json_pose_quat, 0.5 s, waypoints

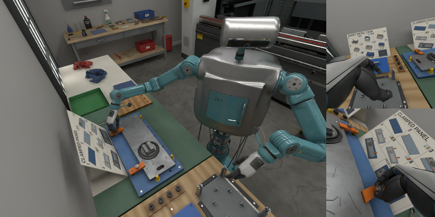R 412 -597 49, -1 0 -100, 100 5 -1, 9, tips 13 35 124, 25 59 126, 7 58 125. L 441 114 172, -10 -49 -87, -98 19 1, 37, tips 15 -11 124, 15 -82 126, 6 -44 74. Base. Camera 868 83 828, -64 -42 -65, -50 86 -7
{"right": {"position": [0.412, -0.597, 0.049], "rotation": [0.005, -0.689, -0.725, 0.001], "gripper": 0.009, "thumb": [0.013, 0.035, 0.124], "index": [0.025, 0.059, 0.126], "middle": [0.007, 0.058, 0.125]}, "left": {"position": [0.441, 0.114, 0.172], "rotation": [0.201, 0.617, -0.744, 0.162], "gripper": 0.037, "thumb": [0.015, -0.011, 0.124], "index": [0.015, -0.082, 0.126], "middle": [0.006, -0.044, 0.074]}, "base": [0.000, 0.000, 0.000]}

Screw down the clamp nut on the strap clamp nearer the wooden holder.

{"right": {"position": [0.412, -0.596, 0.049], "rotation": [0.005, -0.973, -0.231, 0.002], "gripper": 0.000, "thumb": [0.017, 0.047, 0.120], "index": [0.023, 0.051, 0.123], "middle": [0.007, 0.054, 0.123]}, "left": {"index": [0.016, -0.081, 0.126], "middle": [0.006, -0.044, 0.075]}}
